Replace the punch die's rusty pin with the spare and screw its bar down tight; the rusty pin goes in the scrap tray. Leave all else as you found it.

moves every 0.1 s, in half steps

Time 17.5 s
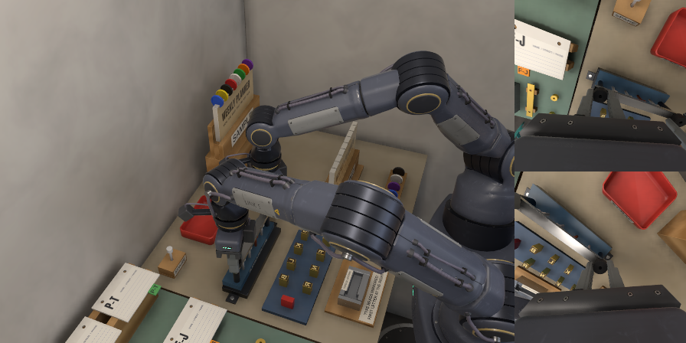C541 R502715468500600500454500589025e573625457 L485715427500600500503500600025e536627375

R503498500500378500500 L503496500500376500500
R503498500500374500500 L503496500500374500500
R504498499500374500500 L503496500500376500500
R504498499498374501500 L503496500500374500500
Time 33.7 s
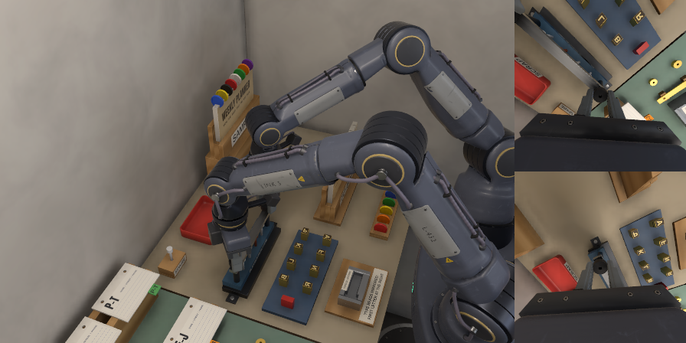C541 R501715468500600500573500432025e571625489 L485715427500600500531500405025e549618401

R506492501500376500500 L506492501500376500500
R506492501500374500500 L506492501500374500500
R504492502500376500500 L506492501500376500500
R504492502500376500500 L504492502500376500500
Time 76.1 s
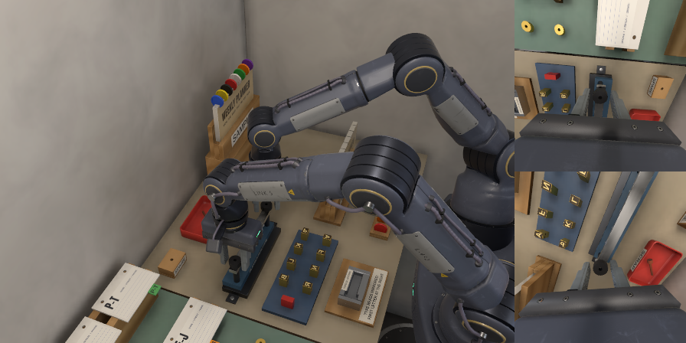C541 R502715468500600500403500477037e573623469 L485715427500600500404500527037e543620389

R501498502498374501500 L503498500500374500500
R503498500500376500500 L500498500500374500500
R503498500500374500500 L501498502499374498500e513498541
R502500499500374500500 L503498500499376498500
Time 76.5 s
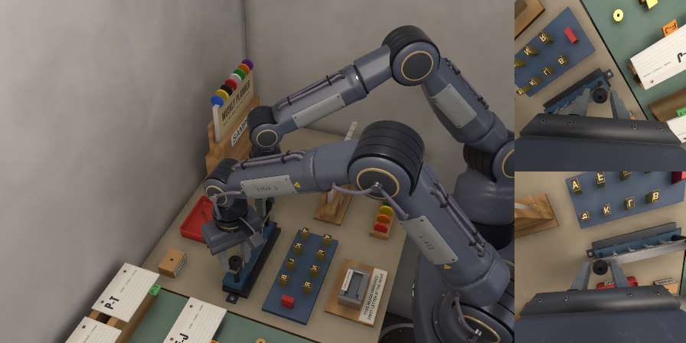C541 R502715468500600500457500410037e572623477 L485715427501600500419501442037e546619396

R503498500500376500500 L503498500500376500500
R503498500500374500500 L503498500500374500500
R503498500500372500500 L503498500500372500500
R500500500500374500500 L503498500500374500500
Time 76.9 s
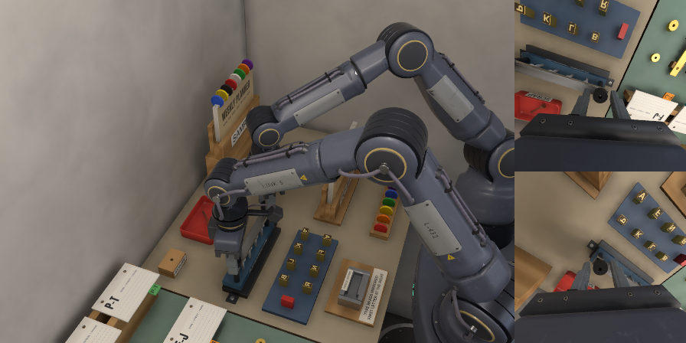C541 R502715468500600500545500411037e571624485 L485715427500600500496500400037e549618403

R502498499500376500500 L502500499500376500500
R503498500500376500500 L502498499499376498500e513510548
R503498500500376500500 L503498500499376498500
R503500500500376500500 L501498502498376501500
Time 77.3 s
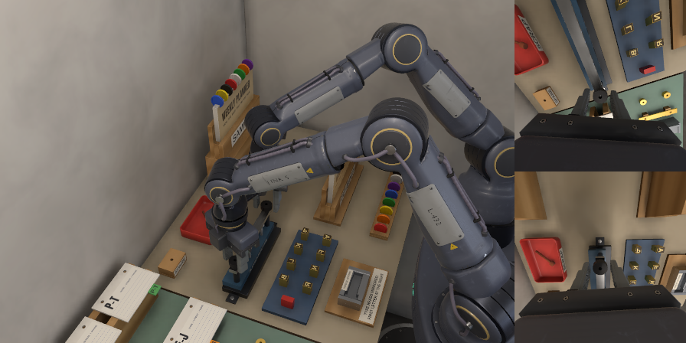C541 R502715468500600500598500479037e570627492 L485715427501600500576500435037e552620412

R502500499500376500500 L502498499498376501500
R502500499500376500500 L502498499500376500500
R502498499500376500500 L503498500500376500500
R503498500500376500500 L503500500500376500500
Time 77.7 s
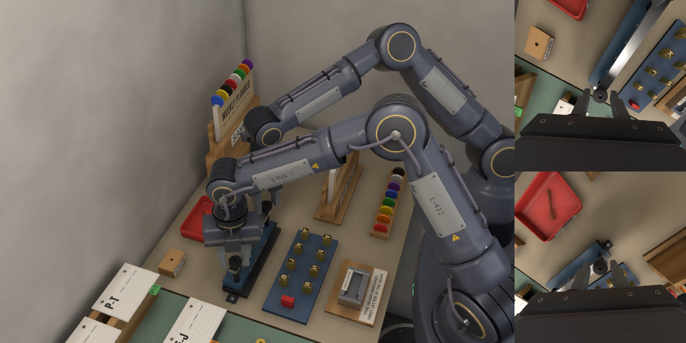C541 R502715468500600500577499564037e569630498 L485715427500600500598500519037e555622420

R503498500498376501500 L503498500500376500500
R503498500498376501500 L502498499500376500500e509528546
R502498499500384500463 L502498499498384501463
R502500499500426500500 L502500499498426501500
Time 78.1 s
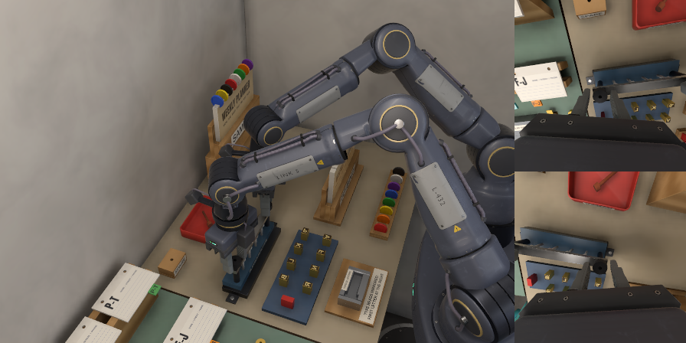C541 R502715468500600500504500600037e568634503 L485715427500600500552500586037e558627429

R502500499500470500500 L502500499500472500500
R502498499 L502498499
hold
L503498500500500500500
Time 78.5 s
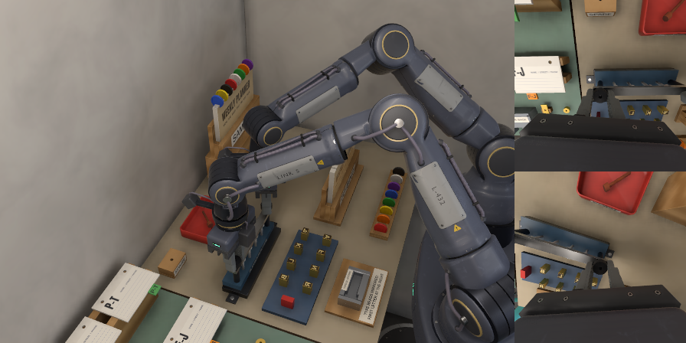C541 R502715468500600500498500600025e568634504 L485715427500600500547500588025e558628430

R503498500500510500500 L503498500500508500500
R503498500500550500500 L503498500500550500500
R503498500500596500500 L502498499500596500500
R503498500500622500500 L502498499500622500500
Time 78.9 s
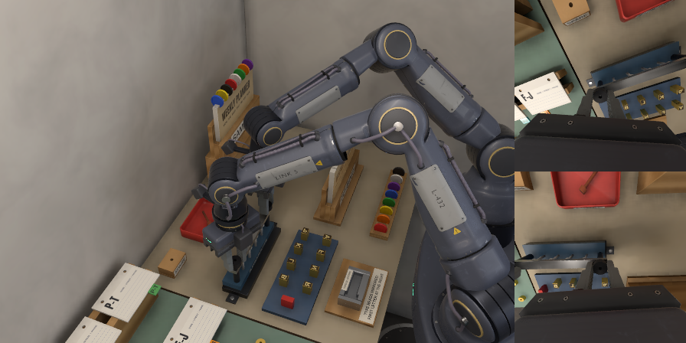C541 R502715468500600500532500595025e568633502 L485715427500600500574500567025e557626427

R503498500500624500500 L502498499500624500500
R503498500500624500500 L502498499500624500500
R503498500500626500500 L503498500500626500500e484486461
R503498500502624499500 L503498500500624500500
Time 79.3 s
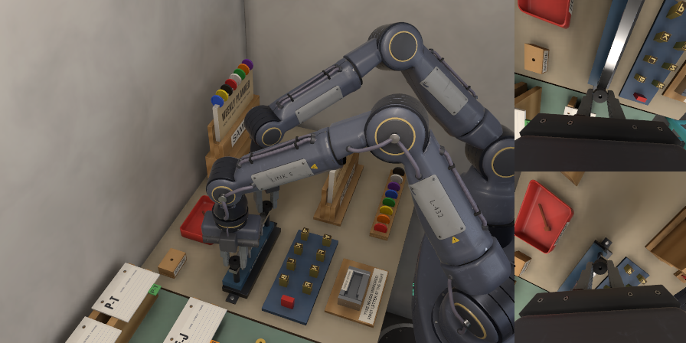C541 R501715468500600500597500523025e569629497 L485715427500600500596500473025e555621418

R503498500502628499500 L503498500502626499500
R503498500500624500500 L503498500502624499500
R503498500500624500500 L503498500502624499500
R503498500502624499500 L503498500502624499500
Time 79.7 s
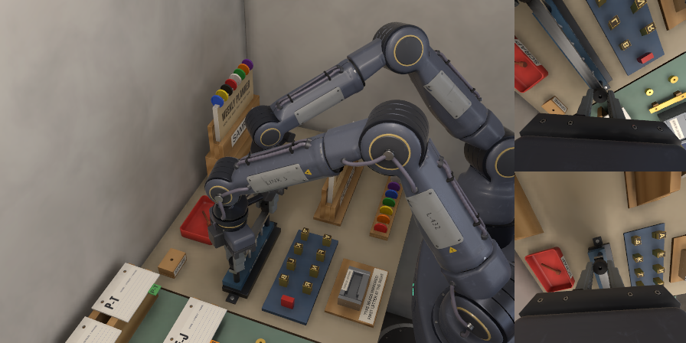C541 R501715468500600500579500439025e571626490 L485715427500600500539500408025e552619409

R503498500502624499500 L503498500502624499500e484498467
R503498500500626500500 L503498500502626499500
R503498500500626500500 L503498500500626500500
R503498500500626500500 L503498500500626500500
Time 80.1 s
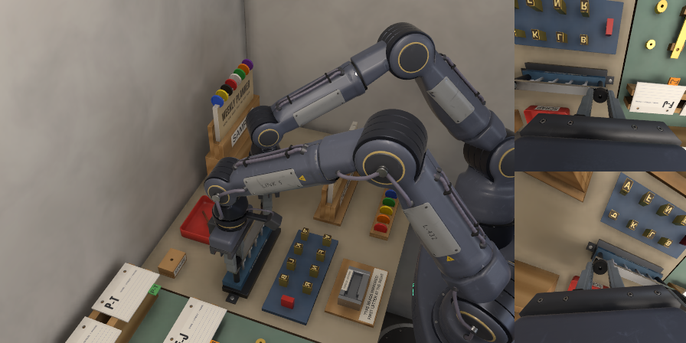C541 R501715468500600500501500400025e572624483 L485715427500600500453500412025e549618402

R503498500499626498500 L503498500502626499500
R503498500499626498500 L503498500502626499500
R503498500500624500500 L503498500500624500500
R503498500500626500500e502502455 L503498500500626500500
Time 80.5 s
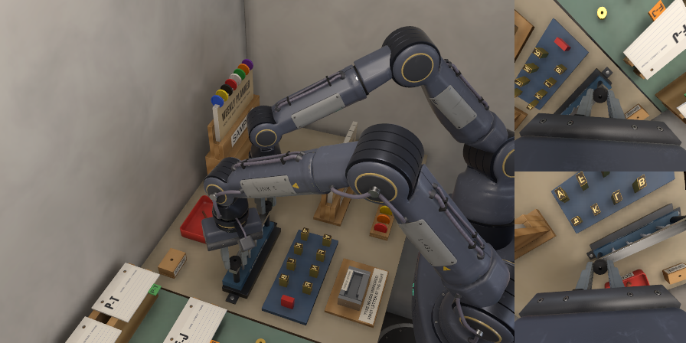C541 R501715468500600500422500437025e572623476 L485715427500600500402500483025e545619394

R503498500500626500500 L503498500502626499500
R503498500500624500500 L503498500500624500500
R503498500500626500500 L503498500500626500500e484510477
R503498500500626500500 L503498500502626499500
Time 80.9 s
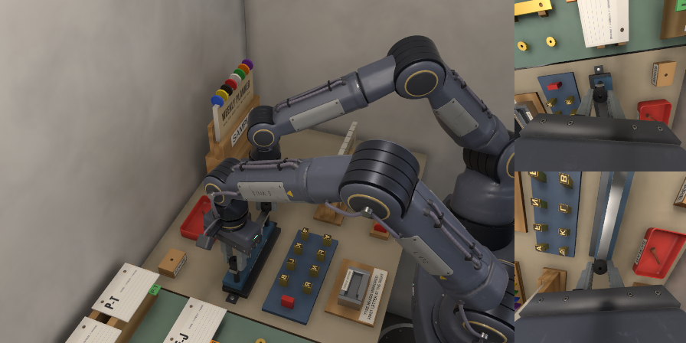C541 R501715468500600500402500521025e573623466 L485715427500600500424500565025e543621387

R503498500500624500500 L503498500500624500500
R503498500500628500500 L503498500500628500500
R503498500500626500500 L502498499500626500500
R503498500500626500500 L503498500500626500500
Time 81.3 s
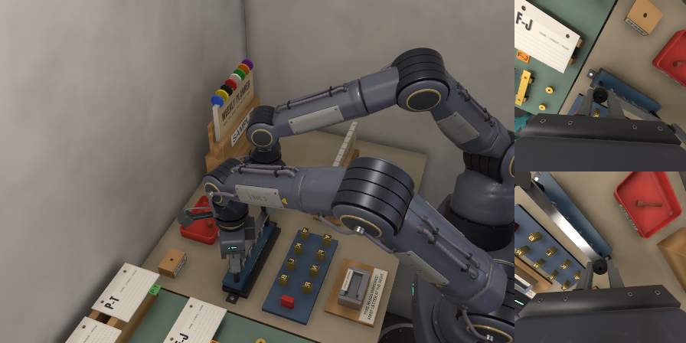C541 R502715468500600500456500590025e573625458 L485715427500600500505500600025e540623382

R503498500500618500500 L503498500500618500500
R503498500500576500500 L503498500500576500500
R503498500500528500500 L503498500500528500500
hold
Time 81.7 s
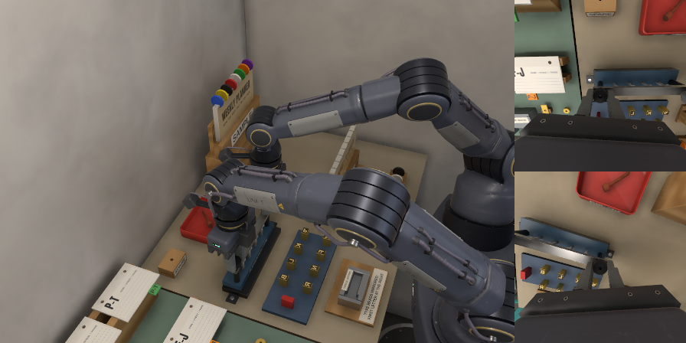C541 R502715468500600500499500600025e573627453 L485715427500600500548500588025e538625378

hold
R503498500500500500512 L503498500500500500512
hold
hold
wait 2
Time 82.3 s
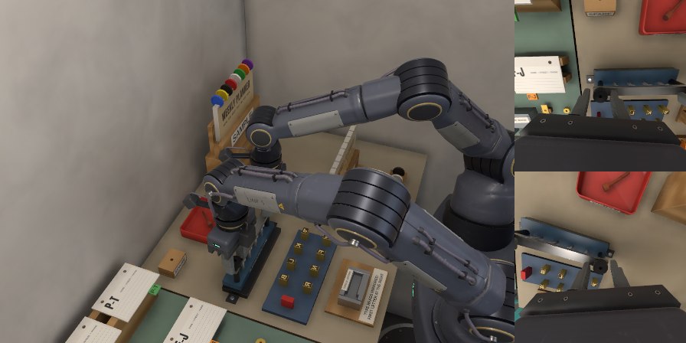C541 R502715468500600500500500600037e573627453 L485715427500600500548500588037e538625378

hold
R501500502500492500500 L501498502500492500500
R501500502500450500500 L501498502500450500500
R501498502500404500500 L503498500500404500500e510488525
R503498500500382500500 L503498500500382500500
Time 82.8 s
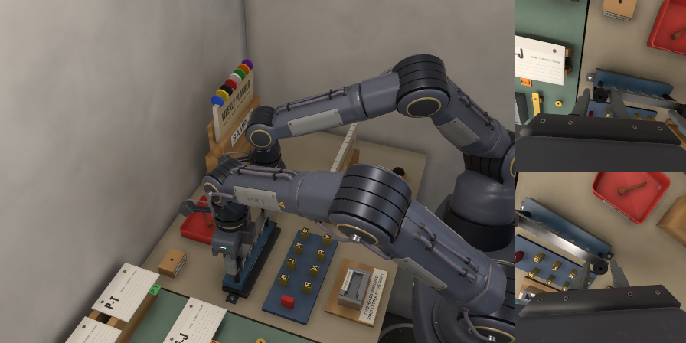C541 R501715468500600500466500594037e573626456 L485715427500600500516500599037e539624381

R503498500500374500500 L503498500500374500500
R503498500500374500500 L503498500500374500500
R501498502500374500500 L501498502500374500500
R503498500500374500500 L501498502500374500500
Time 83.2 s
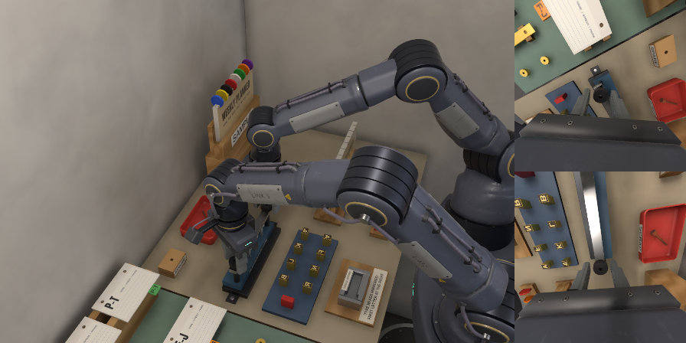C541 R501715468500600500405500532037e573623465 L485715427500600501433500574037e542621386

R503498500500376500500 L503498500497376500500
R503498500500376500500 L503498500497376500500
R503500500499374498500 L503498500500374500500e515494537
R501498502499376498500 L502500499500376500500
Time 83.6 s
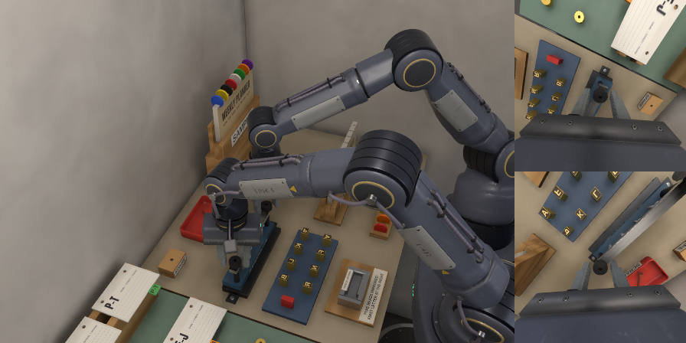C541 R502715468500600500416500445037e572623473 L485715427500600500400500493037e545619392

R501498502498376501500 L501498502500376500500
R503498500498378501500 L501498502500376500500
R503500500500376500500 L503498500500376500500
R503498500500374500500 L503500500500374500500
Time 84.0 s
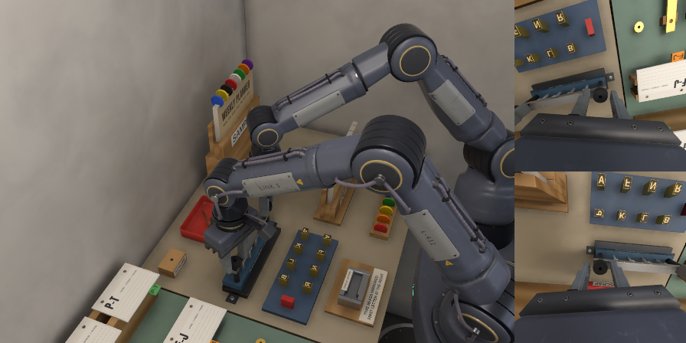C541 R502715468500600500479500402037e572624482 L485715427500600500435501424037e548618399

R502498499500376500500 L503498500500378500500
R502498499500376500500 L503498500499376498500
R503500500500374500500 L502498499499374498500e515508547
R503500500500374500500 L502498499500374500500
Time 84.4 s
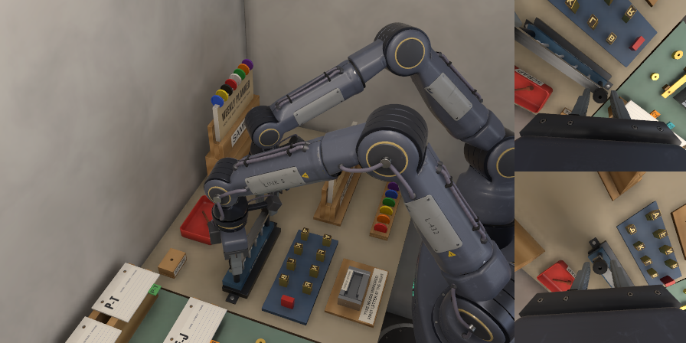C541 R502715468500600500572500430037e571626489 L485715427501600500529500404037e551619407

R503498500500376500500 L503498500498376501500
R502498499500374500500 L503498500500374500500
R503500500500376500500 L501500502500376500500
R503500500498376501500 L502500499500376500500
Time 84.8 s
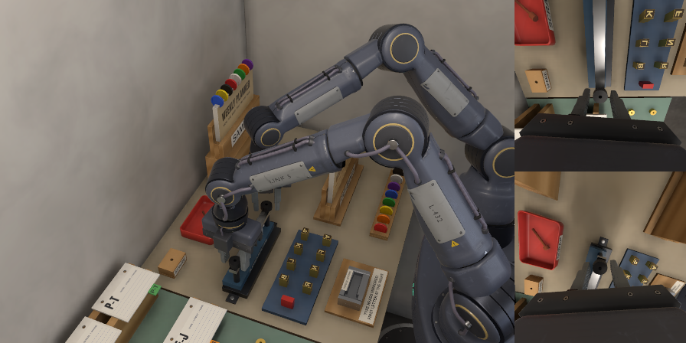C541 R502715468501600500599499513037e569629495 L485715427500600500593500463037e554621416

R502498499498376501500 L502500499500376500500
R502498499500374500500 L502498499500374500500e512522550
R502498499500376500500 L502498499500376500500
R501500502500376500500 L503498500497376500500
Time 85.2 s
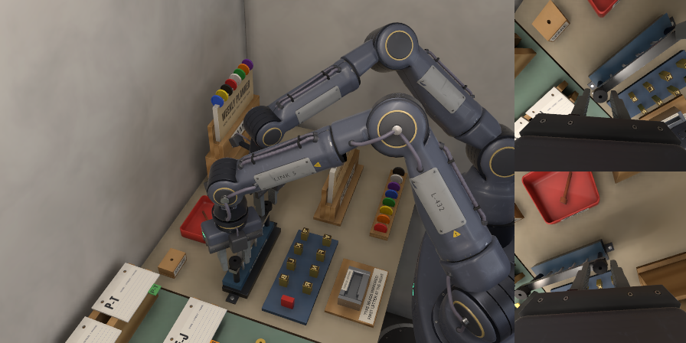C541 R502715468501600500552500585037e568632501 L485715427500600500587499549037e557625425

R501500502498382501463 L503498500499382498463
R502498499498426501500 L502498499500428500500
R502498499500472500500 L502500499500472500500
hold
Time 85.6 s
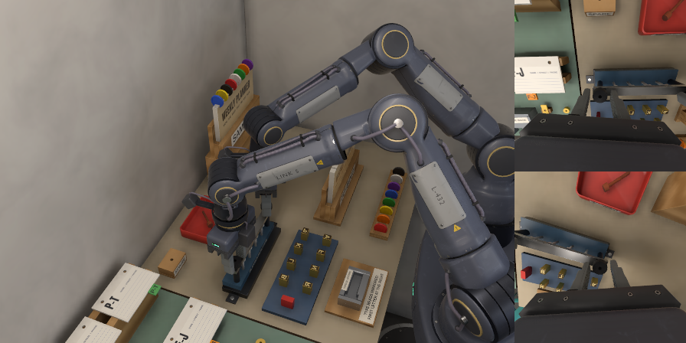C541 R502715468500600500499500600036e568634504 L485715427501600500547500588032e558628430

hold
R503500500
R503500500501508502500 L503498500501510502500
R503500500500550500500 L502498499501550502500
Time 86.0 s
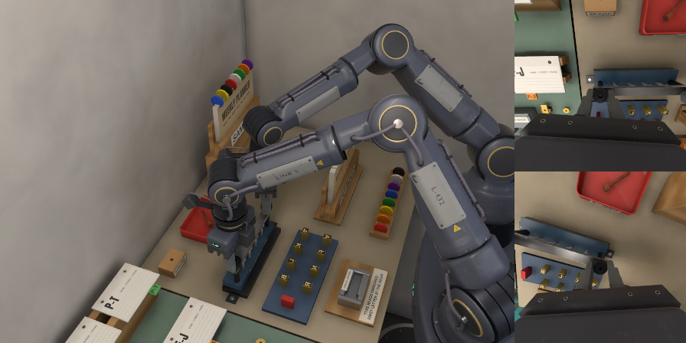C541 R501715468500600500500500600025e568634504 L485715427501600500549500587025e558628430

R503500500500596500500 L502498499500596500500
R503500500500620500500 L502498499500620500500
R503500500500624500500 L502498499500624500500
R503500500500624500500 L503498500500624500500e487484462
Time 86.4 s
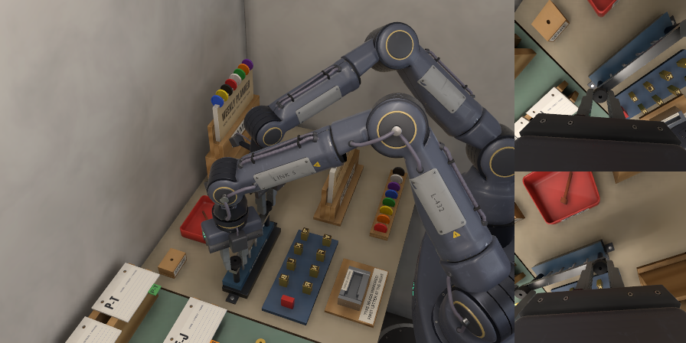C541 R501715468500600500570500571025e569631500 L485715427500600500596500528025e556623422

R503500500502624499500 L503498500500624500500
R503500500502628499500 L503498500500626500500
R503500500500624500500 L503500500502624499500
R503500500500626500500 L503500500502626499500
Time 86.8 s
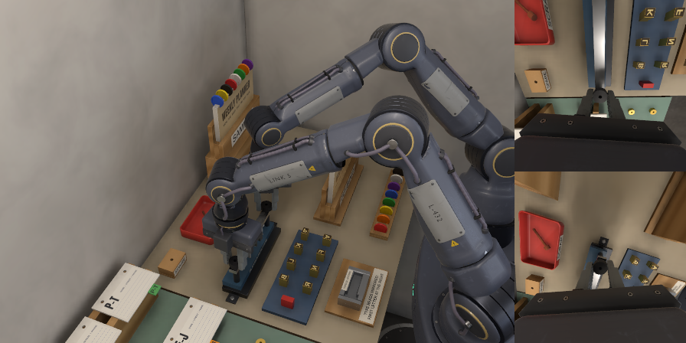C541 R501715468500600500600500501025e570627494 L485715427500600499588500453025e553620414

R503500500502626499500 L503500500502626499500
R503500500500624500500 L503498500502624499500e484496464
R503500500499626498500 L503498500502626499500
R503500500499626498500 L503498500502626499500
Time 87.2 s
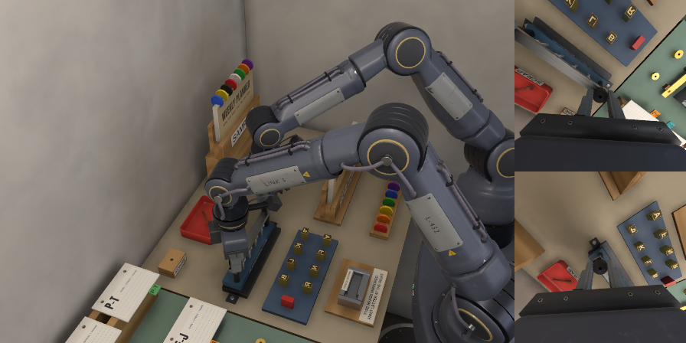C541 R501715468500600500555500416025e571625487 L485715427500600500507500400025e550619406

R503500500500626500500 L503498500502626499500
R503500500500626500500 L503498500500624500500
R503500500499626498500e500498456 L503498500500624500500
R503500500499628498500 L503498500500628500500
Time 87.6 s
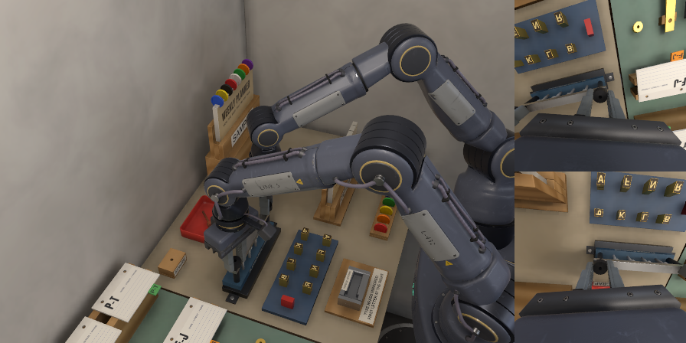C541 R501715468500600500467500405025e572623479 L485715427500600500426500433025e547619397

R503500500500624500500 L503498500502626499500
R503500500500626500500 L503498500500626500500
R503500500500624500500 L503498500500624500500e486508476
R503500500500624500500 L503498500502624499500
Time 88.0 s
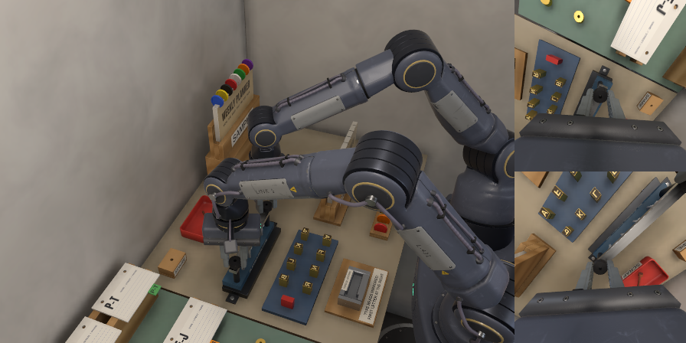C541 R501715468500600500406500466025e573623471 L485715427500600500401500515025e544620391

R503500500500626500500 L503498500500626500500
R503500500500626500500 L503498500500626500500
R503500500500626500500 L503498500500626500500
R503500500500626500500 L503498500500626500500
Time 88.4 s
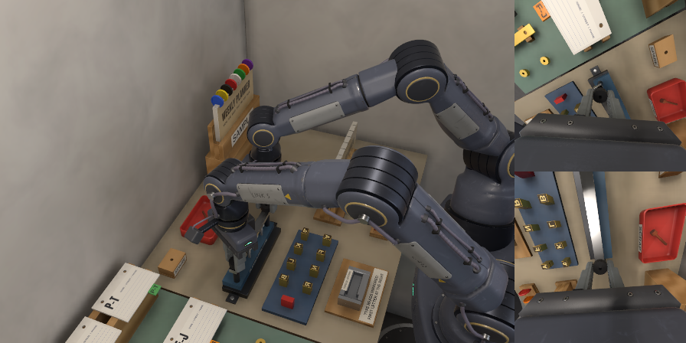C541 R501715468500600500415500553025e573624462 L485715427500600500451500587025e541622384

R503500500500624500500 L503498500500624500500
R503500500500626500500 L503498500500626500500
R503500500500618500500 L503498500500618500500
R503500500500574500500 L503498500500574500500
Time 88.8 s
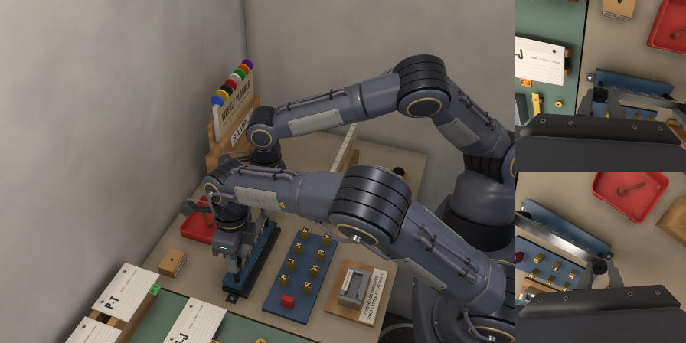C541 R501715468500600500487500599025e573626454 L485715427500600500536500593025e538625379

L503498500500528500500
R503500500500504500500
hold
R503500500499500498512 L503498500500500500512
hold
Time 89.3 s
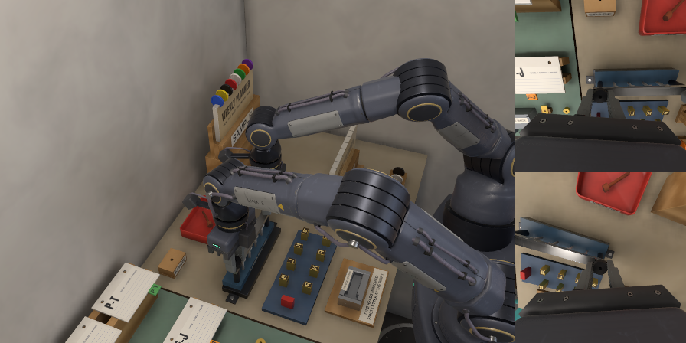C541 R501715468500600500499500600025e573627453 L485715427500600500548500588025e538625378

R503500500500500500500
hold
hold
hold
